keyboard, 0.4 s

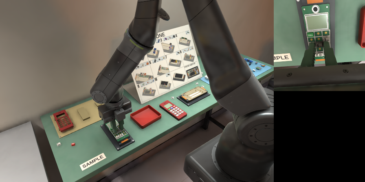R -93 545 518, 0 100 0, 84 0 54, 17. Base. Camera 594, -2 58 81, 100 4 0

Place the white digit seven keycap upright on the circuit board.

> a7 r8 s1
